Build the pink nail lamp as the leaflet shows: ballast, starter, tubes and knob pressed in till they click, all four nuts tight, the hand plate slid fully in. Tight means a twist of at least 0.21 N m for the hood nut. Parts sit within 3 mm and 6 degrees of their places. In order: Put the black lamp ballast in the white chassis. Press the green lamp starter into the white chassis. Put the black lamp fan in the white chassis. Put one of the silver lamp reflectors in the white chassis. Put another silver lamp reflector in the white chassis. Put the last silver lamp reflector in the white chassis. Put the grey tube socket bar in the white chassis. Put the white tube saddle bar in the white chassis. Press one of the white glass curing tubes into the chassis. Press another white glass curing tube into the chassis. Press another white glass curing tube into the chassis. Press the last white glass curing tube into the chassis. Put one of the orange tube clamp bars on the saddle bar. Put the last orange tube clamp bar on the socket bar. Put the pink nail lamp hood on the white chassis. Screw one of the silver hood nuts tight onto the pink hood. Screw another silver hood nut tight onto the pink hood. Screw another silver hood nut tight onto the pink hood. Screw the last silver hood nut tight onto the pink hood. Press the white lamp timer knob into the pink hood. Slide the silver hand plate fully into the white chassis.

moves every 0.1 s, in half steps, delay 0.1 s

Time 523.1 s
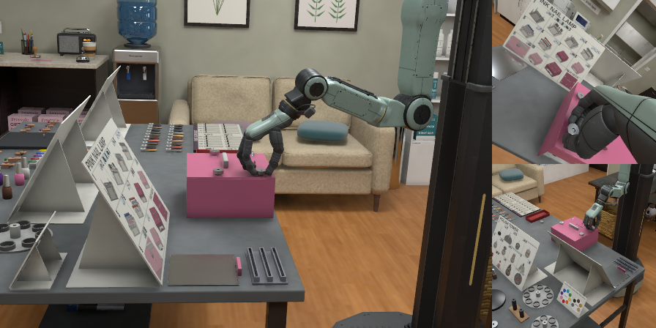C516 R512611629500600499400500493023t523535647i527576649m506579649r484576645e618574667

R497508506502446500500t496499500i500501500
R498508504502444500500t496501500
R500510504500442500500t497512497i500495498m500497499
R498508504500446500500t497522493i500489497m500494498
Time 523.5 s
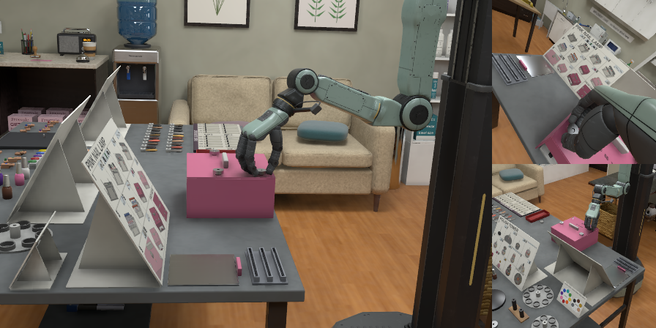C516 R512611629500600500412500452024t526535648i527576649m506579649r484575645e618574666

R495508506500466502500t497525492i499486496m500493498
R493506505500490502500t496524492i499487496m500494498
R494506503500514500500i499487496m500494498r500498500
R492508503500530500500
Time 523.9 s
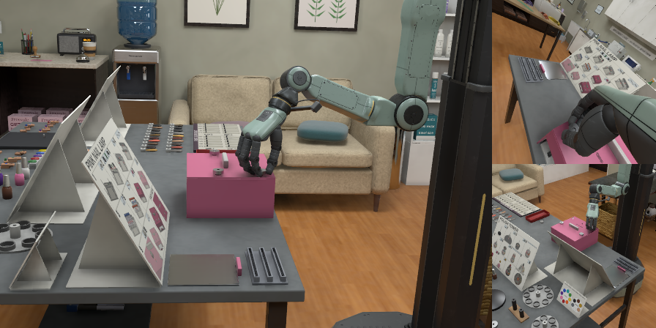C516 R512611629500600499422500437016t528539647i527574648m505577649r484575645e614574665

R494508503502536500500t495522492
R493506505502538502500m501493498
R491506505500540502500t496523492i500488497m501491498
R491508505500540500500r500499500
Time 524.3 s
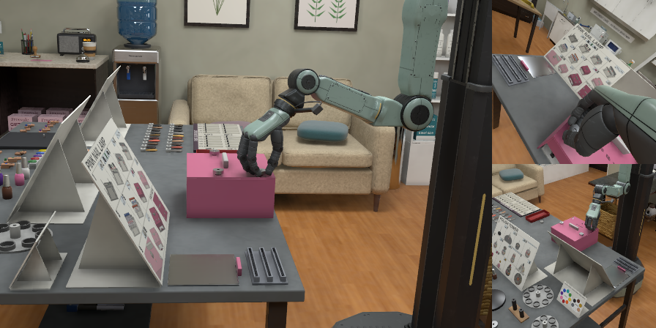C516 R512611628500600499408500460015t525540647i527571648m505577649r484573645e618574666

R493508505502538500500
R493508507502538500500t499525491r500499500
R493508507502540500500
R493508507502540500500t503525491i499493497m500491497
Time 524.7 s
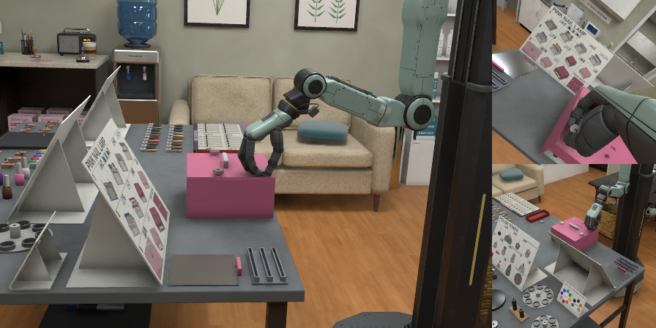C516 R512611628500600499401500488015t521539648i528568648m506577649r484572645e619574667

R493508509502540500500
R493508509500538500500t506524491i499495497
R493508509500524500500t503523491i499493497m499492497
hold
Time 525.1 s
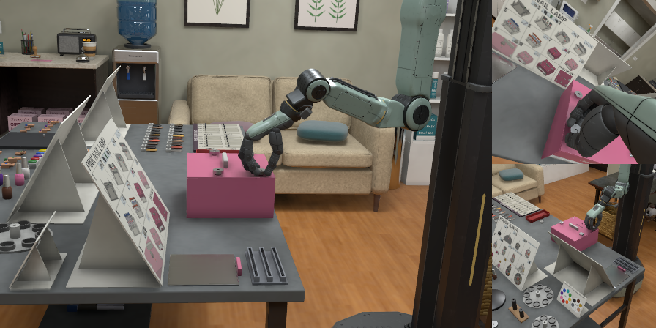C516 R512611627500600499401500514015t518538648i528567647m506578649r484572645e616574666

Rt505526491m500491497
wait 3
Rt504518495i499496499m500494499
Rt501504499i500499500m500499500
Rt500499500i500501500m500501500
Rr500501500
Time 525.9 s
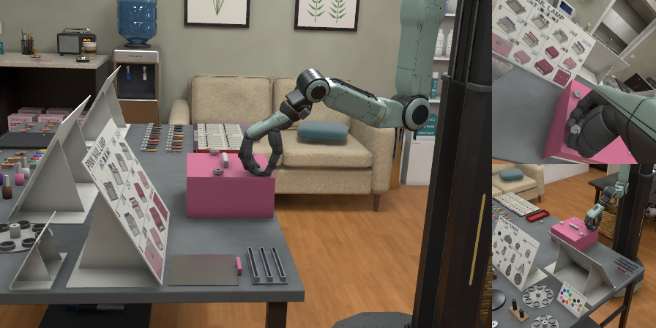C516 R511611627500600499401500516016t517537648i528566648m506578649r484572645e616574666

Ri500501500m500502500r500502500
Rt499501499i500500499
Rt498499499i500502499m500504500r500504500
Ri500503499m500503500
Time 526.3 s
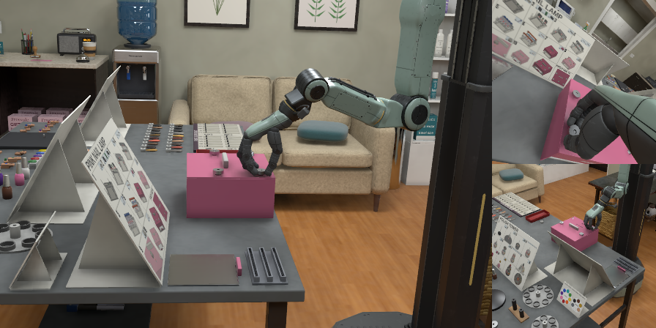C516 R511611628500600499401500517021t519534648i529569648m506580649r484573645e616574666

R499508506t497499500m500503500
R503508508i500501500
R505508511502492500500t499497501i499510503m500500501r500505500
R503508508502470500500t500500501i498507503m500501501r500502500
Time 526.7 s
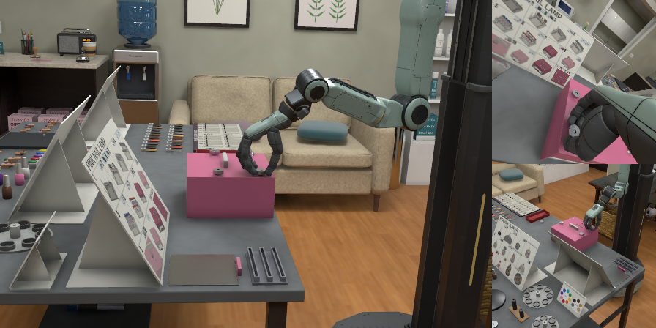C516 R511611628500600499401500517025t520533647i529572647m506582649r484577645e616574666

R501508506502452500500t500504500i499502501m500499500r500499500
R502508504500446500500t500508499i499497500
R502510504500444500500t499506499i500498500
R500508504502444500500m500499500r500498500
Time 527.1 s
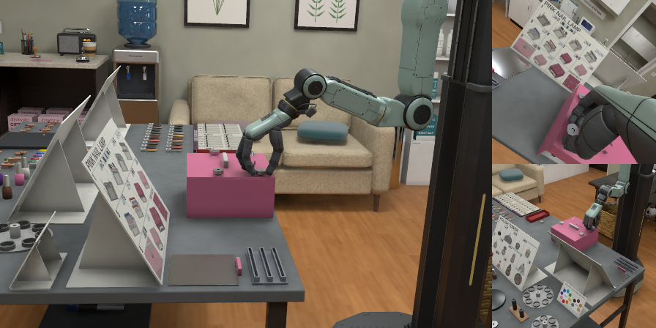C516 R511611629500600499401500486026t523534648i527577649m506582649r484577645e619574667

R498508504502444500500t496507498i500497499m500498500r500499500
R498510504500442500500t496517495i500492497m500495499
R498508504500448500500t496526491i500487496m500493498
R493508505500472500500
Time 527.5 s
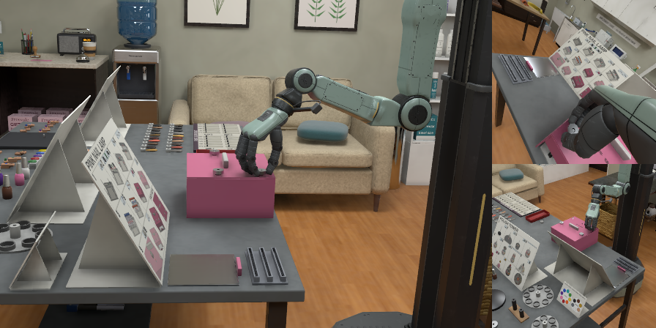C516 R512611629500600500416500445021t526537647i527575648m506579649r484576645e616574666

R491506505500496500500t495523492i500488496m500495498r500499500
R492506503502518500500t494523492
R492506503502532500500
R492506503500536502500t494523492i499489497
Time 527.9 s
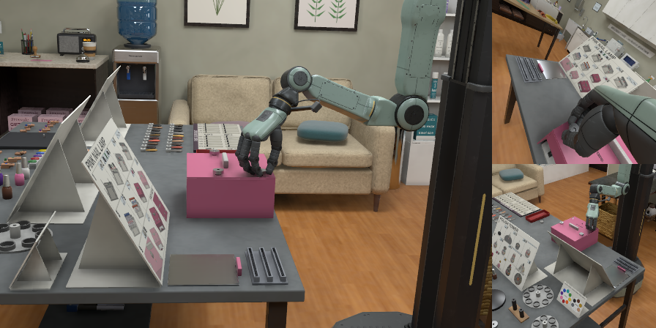C516 R512611629501600500420500440017t527539647i528573648m505577648r484575645e615574665

R492506503500538502500
R492508503502540502500
R491506505502538502500
R489508505500538502500m500493498
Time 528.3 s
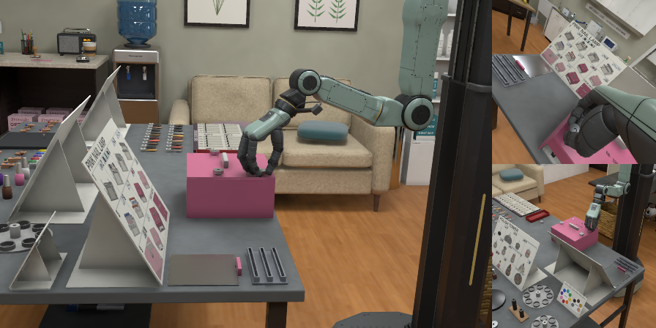C516 R512611628501600499406500466016t523539647i528571648m505578648r484575645e619574666

R489508505500540502500
R489508507502540502500t503523492m500494499
R489508507502538500500
R489508509502538500500
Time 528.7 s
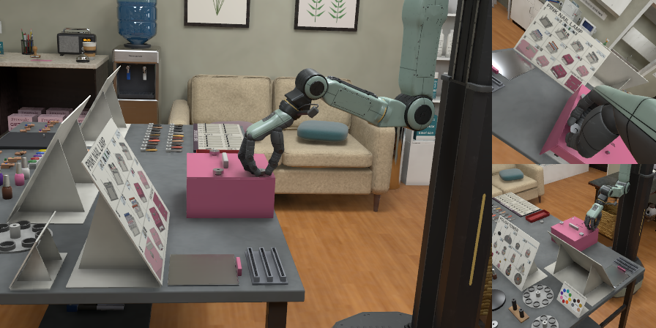C516 R512611628500600499400500494015t518539647i528569648m505579649r484575645e619574667

R491508509502534502500
R491508511502522502500
hold
R493508511
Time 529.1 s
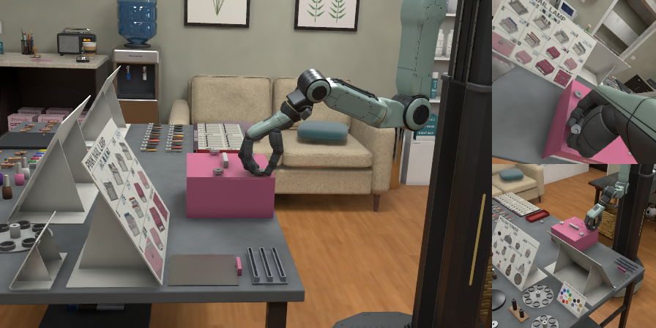C516 R512611627500600499401500515015t516539647i528567647m505579649r484575645e616574666

hold
R493508513t504516495i499497498m500496498
Rt501504499i500499500m500499500
R494508516t500499500i500501500m500501500
Rr500501500
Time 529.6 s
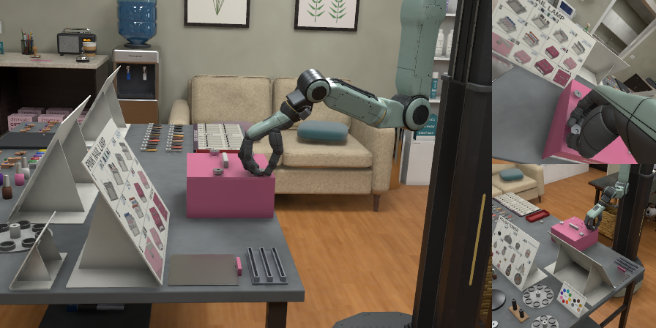C516 R512611627500600499401500516015t516538647i528567647m505579649r484575645e616574666

Ri500502500m500502500r500502500
Rt498501499
Ri500501499m500502500r500503500
Rt496500499i499502499m500503500r500504500
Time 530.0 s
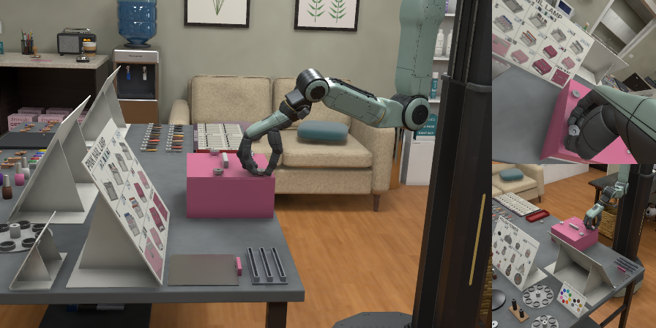C516 R511611628500600499401500517022t519534648i528570648m505581649r484577645e616574666

Rt495500499m500502500
R499504506i499501500
R499490506t494501500
R499474510500498500500t501496502i500510503m500500501r500502500
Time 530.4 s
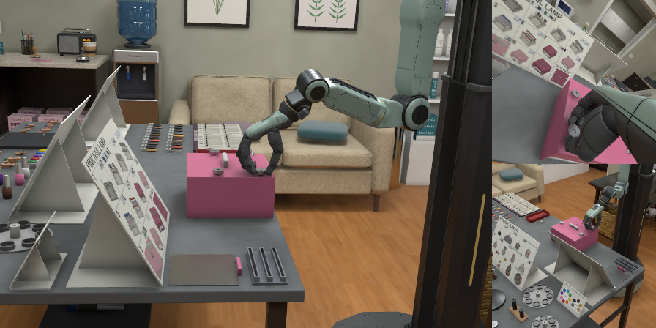C516 R511611629500600500401500517026t517532647i527572647m505583649r484580645e616574666

R494464522500496500500t505501501i500507502m500501500r500499500
R488468539500494500500t504501500i500505501r500499500
R480484564498490500500t501500500m500501500r500502500
R474498584498486500500t499497500i500503500m500502500r500505500
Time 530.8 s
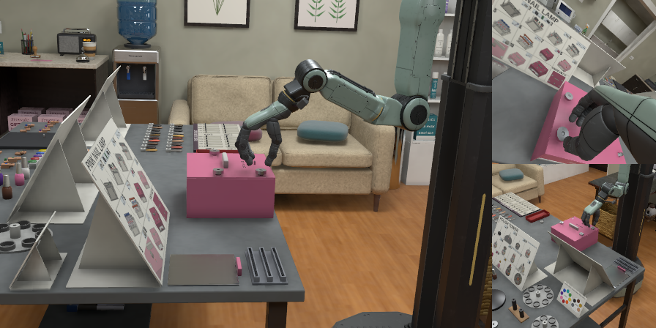C516 R509604634500600500401500514031t519532648i527580649m505584649r484580645e616574666

R473504590500484500500t500496501m500501501
R473504592500484500500i500503501
R471504594498484500500
R471506596498484500500i500501501
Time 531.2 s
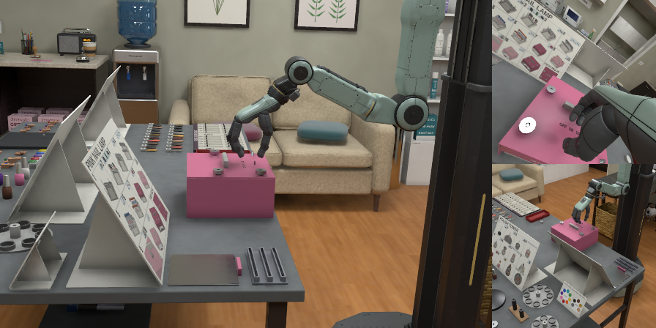C516 R504604653501600498400501502037t519528649i527583649m505585650r484585645e615574665

R470508600500484500500t501500500i500501500
R470508600500484500500
R470506598500486502500
R473508594500486502500
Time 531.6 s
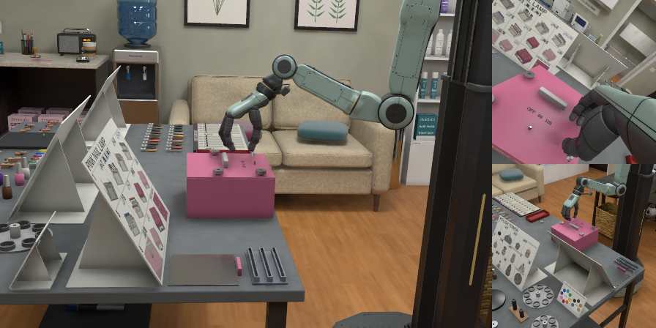C516 R497606675501600496401501489037t519528649i527584650m505585650r484585645e606574668

R479526576500488500500
R483548553500492500500
R491568529502496500500
R497584510
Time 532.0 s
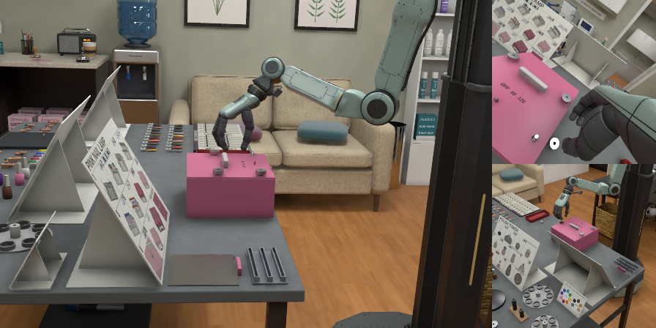C516 R492612692501600495402500479038t519528649i527585650m505585650r484585645e597573673

R500582498502500500500
R502566496
R502548498
R500530498
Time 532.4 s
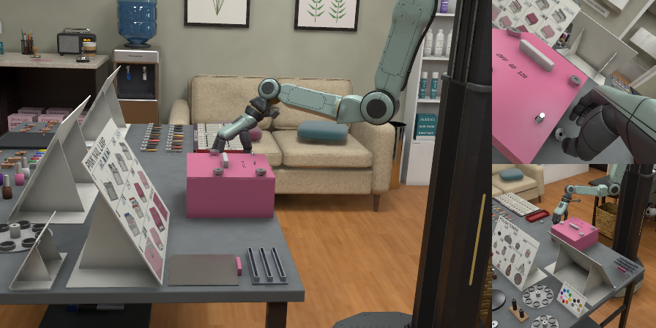C516 R491629694502600495402501478038t519528649i527585650m505585650r484585645e597573673

R500514498
hold
hold
hold
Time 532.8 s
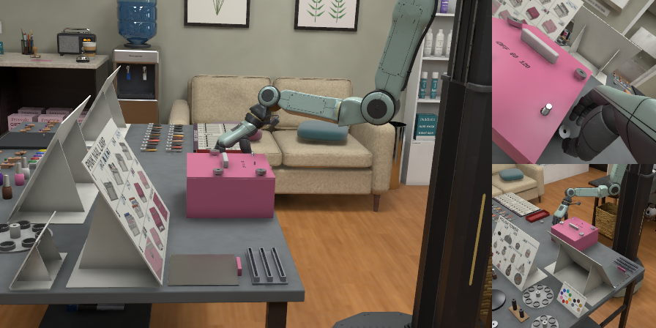C516 R491633694501600496402501479038t519528649i527585650m505585650r484585645e598573673

hold
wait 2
R500500498500504500500
R500500496500512500500
R503500494500520500500
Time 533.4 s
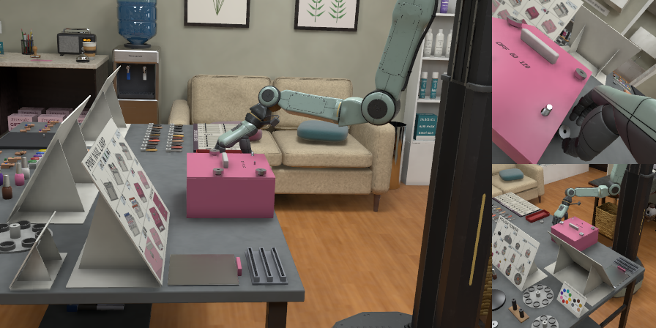C516 R491633693501600496402500480038t519528649i527585650m505585650r484585645e598573673

R501500494500526500500
R501502492500526500500
R503508492500520500500
R500518496500514500500
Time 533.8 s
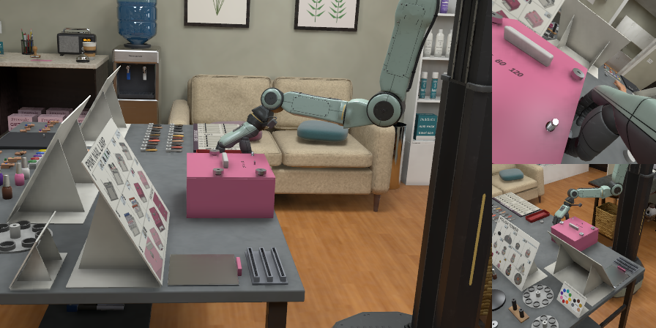C516 R492633692501600495400501498038t519528649i527585650m505585650r484585645e602573670

R500526498500508500500
R500526500
R502522500
hold
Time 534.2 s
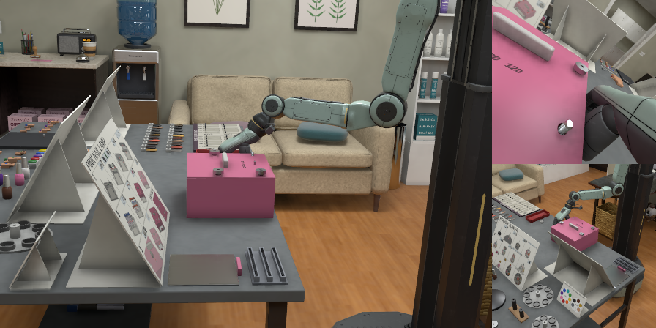C516 R492638691501600495400501505038t519528649i527585650m505585650r484585645e603574670

hold
Rt500502500i500498500m500498500r500499500
Rt500505500i500495500m500495500r500495500
Rt500505500m500495500
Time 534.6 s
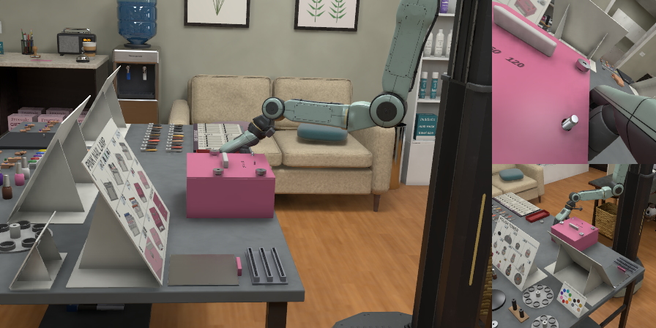C516 R492640691501600495400501505037t519528649i527584650m505584650r484585645e603574670

Rt500505500i500495500m500495500r500495500
Rt500504500i500495500m500495500r500495500
Rt500504500i500495500m500495500r500495500
Rt500499500i500499500m500494500r500495500
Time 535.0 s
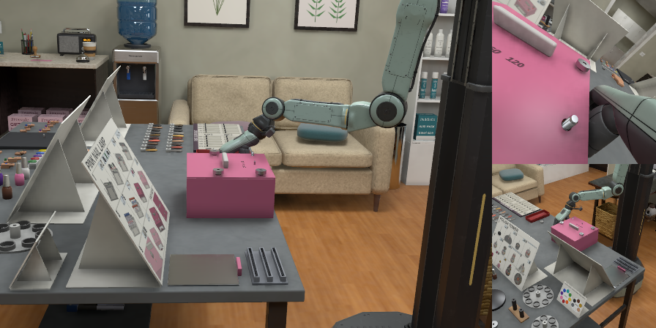C516 R492640691501600495400501505024t520534649i527578650m505578650r484579645e603574670

Rt500503499i500498499m500499499r500495500
R500502500t501510497i500495498m500499498
Rt501515496i500493498m500499498
Rm500497499
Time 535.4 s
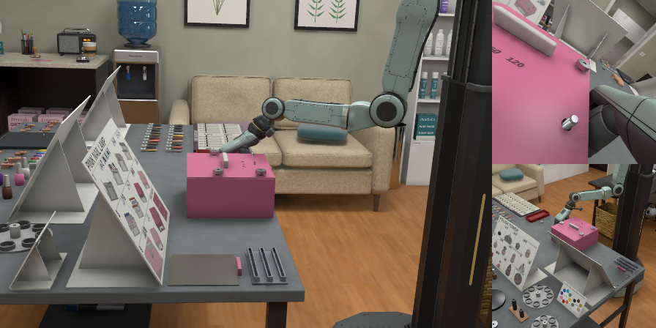C516 R492640691501600495400501505022t520534649i527576650m505576650r484572645e603574670

Rt501511498
Rt500508498i499495499
hold
hold
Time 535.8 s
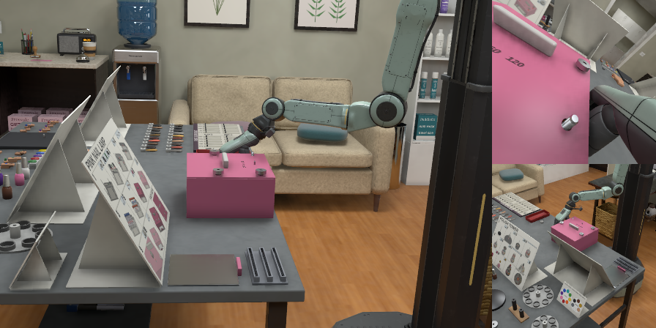C516 R492640691501600495400501505020t520537648i527575650m505577650r484572645e603574670

R500486500
R500466500
R500438500
R500414500
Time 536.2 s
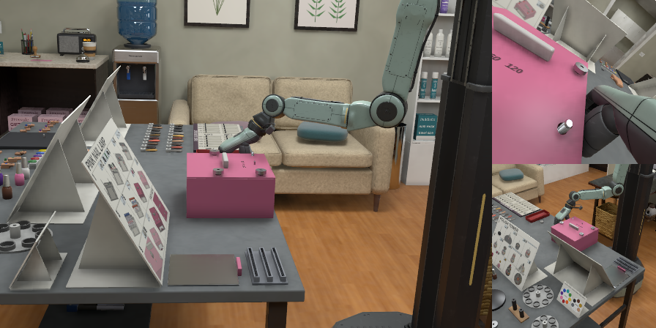C516 R492636691500600495400501505020t520537648i527576650m505577650r484572645e603574669

R500404500500498500500
R502406498500496500500t501510497i500494498m501495498
R507420495500486498500t501512497i500493498
R513438491500476498500t501513497
